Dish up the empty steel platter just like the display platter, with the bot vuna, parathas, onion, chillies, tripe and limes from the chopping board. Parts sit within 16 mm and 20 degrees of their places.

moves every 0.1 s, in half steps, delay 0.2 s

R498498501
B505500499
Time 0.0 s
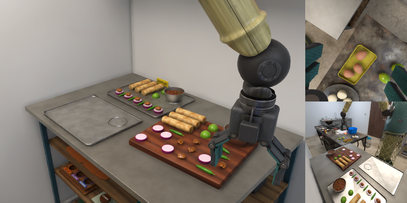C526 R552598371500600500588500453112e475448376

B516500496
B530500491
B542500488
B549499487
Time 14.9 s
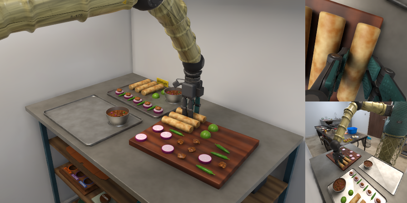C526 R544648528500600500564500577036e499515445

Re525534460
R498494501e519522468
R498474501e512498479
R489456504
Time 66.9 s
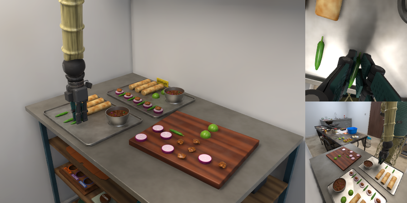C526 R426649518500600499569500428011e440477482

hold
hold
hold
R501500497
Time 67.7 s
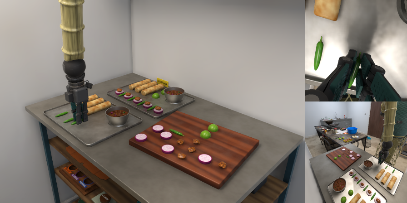C526 R426649518500600500569500428011e440478482

R501528504
R501528504
R501520502502498499508
hold
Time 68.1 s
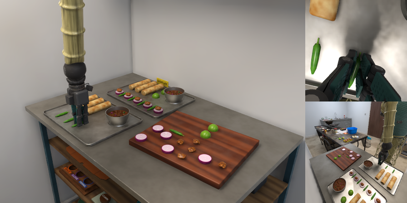C526 R427653519500600500569500428011e440480484

R497502499
hold
R500498500
R500482500e509486490
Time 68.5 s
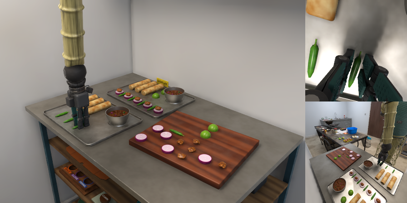C526 R426655519500600500570500429019e438482485

R502464499500498500517
R514446497500492500500
R532438494500484500500
R556444485500472500500
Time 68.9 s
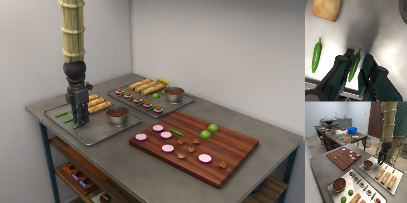C526 R427650519500600500571500430024e440479483

R580456479500462500500
R594472479500456500500e615496423
R598486477498454501500
R598496477498456501500
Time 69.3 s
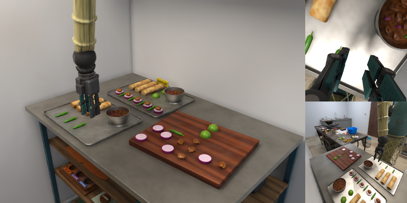C526 R441638515500600501586500448036e455471471

R599498479500456500500
R598500477500454500500e588528424
R597500476499454498500e583532421
R599502475499456498500
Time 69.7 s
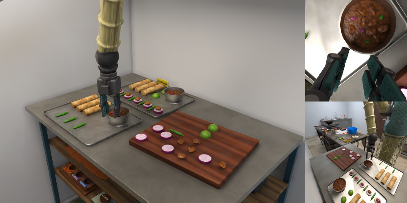C526 R463637510499600500598501481036e479475454

R598500477500456500500
R597498480502456499500
R596500478502454499500e557536426
R597500476500454500500e555542425
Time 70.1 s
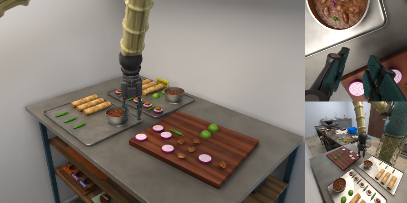C526 R485637505500600500599500515036e496482436

R600502477499456498500e545538432
R600504477499456498500
R594504479500454500500
R585508482502458499500
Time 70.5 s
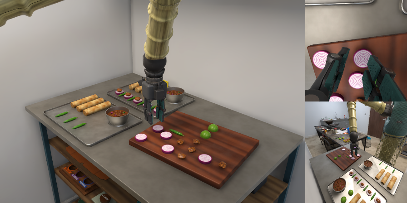C526 R508637500500600500588500548036e507491419

R573514484501462497500e521538463
R553522488499472498500e514536480
R532524494500484500500
R510514499
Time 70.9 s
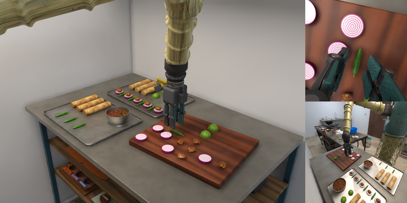C526 R526640495500600500569500572036e514499409

R500504500501498497500
hold
hold
hold
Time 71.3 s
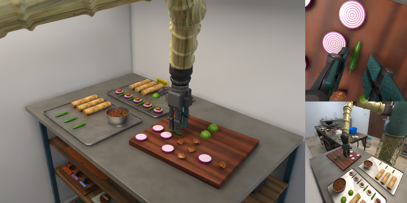C526 R528643495500600500566500576036e515503408

hold
R498498501
R496498501
hold
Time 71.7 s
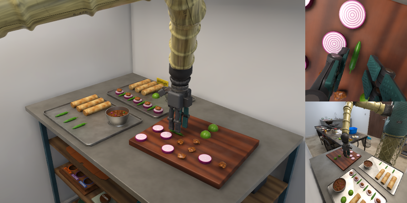C526 R528643495500600500566500575036e515503408

hold
hold
R499516498500500500483
R499532498
R499532498
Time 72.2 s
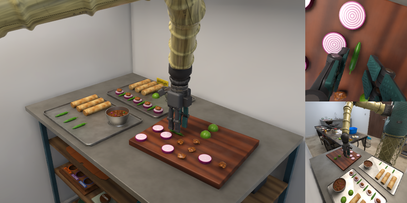C526 R528643495500600500566500575036e514503408

R500520500500500500491
R500510500
hold
hold
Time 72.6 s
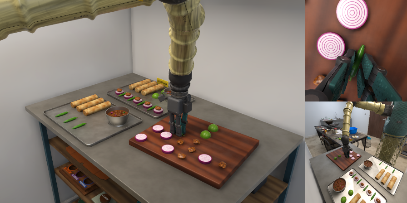C526 R528649495500600500566500575011e514506411

R498498501
R498484501
R494464500
R475452502500494500500e499472485
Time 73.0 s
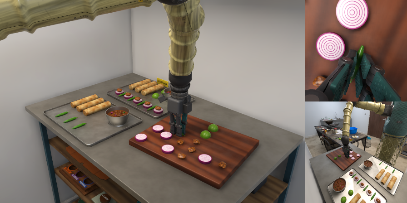C526 R528649495500600500566500575010e514506411

R451450506500484500500e496466489
R427462508500472500500e492466501
R408474510498462501500e488470515
R400486511498458501500e488480521
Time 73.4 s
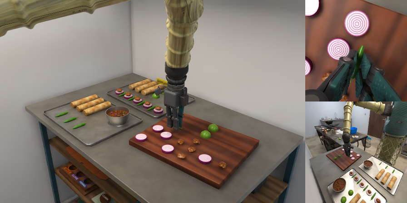C526 R523641495500600501561500579010e514500408

R400492511500456500500
R399498509500454500500
R398500511500454500500e483490537
R398500511499454503500e483492537
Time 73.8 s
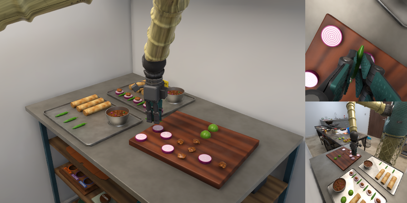C526 R502637498500600500534500594010e511494412

R399500509499454503500e481494542
R400498511500454500500e477490546
R398498511500454500500e476494548
R398500509501454502500e474496549
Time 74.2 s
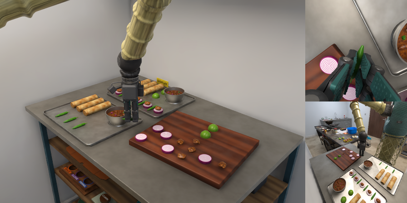C526 R480637500500600500499500600010e507492422

R399504509501456502500e470500555
R402512510500456500500e467506560
R406520511500454500500e465514565
R420534508499456503500e469520559
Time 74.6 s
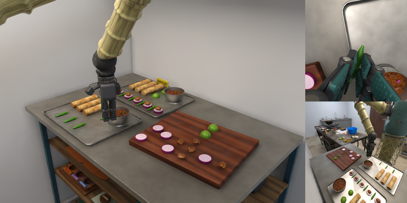C526 R457637502500600500465500594010e500490434

R441544505499460503500e474532553
R465544503500470500500e483534537
R485536501502482499500
R496522499
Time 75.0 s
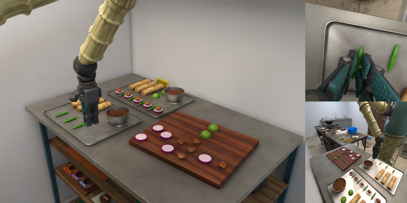C526 R440644504500600499436501577010e493495447

hold
hold
hold
hold
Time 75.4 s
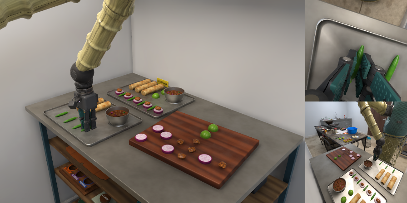C526 R438650504500600500430500571010e492499450

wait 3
R502514499
R502526499
R500526500
R499518503500500500509
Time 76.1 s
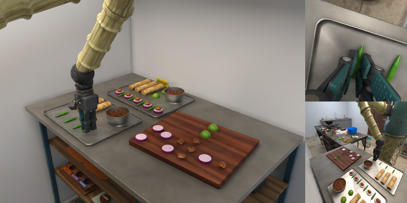C526 R438652504500600500430500571010e492499451

R498510501
hold
hold
R500500500
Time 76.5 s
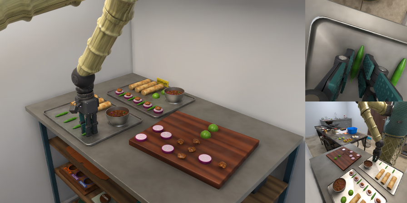C526 R438655504500600500430500571019e491502453

R500484500e507494489
R502464499500504500519
R513446494500518500500
R528438490500536500537
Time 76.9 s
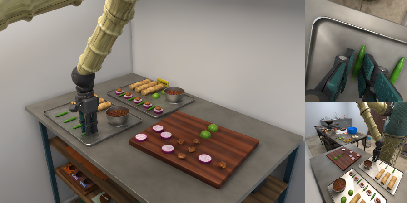C526 R438652504500600500430500571020e492502451

R551444483498552501500e532462439
R574456475498562501500e540472425
R589472470500564500500e540480423
R593484469500564500500e538486424
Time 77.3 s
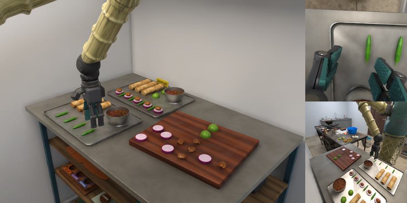C526 R447640501500600500456500590061e496493442

R593492469500564500500e533494430
R593500469499566498500e531500435
R595504468499566498500e528504438
R591506469498564501500e525508443
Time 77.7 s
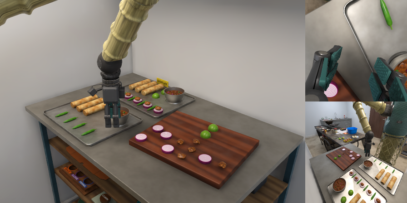C526 R468637494499600500504500600061e505490425

R581512472498564501500e519508456
R568518477499562498500e513508470
R547524484499548498500e508512487
R525524492499532498500e504514501
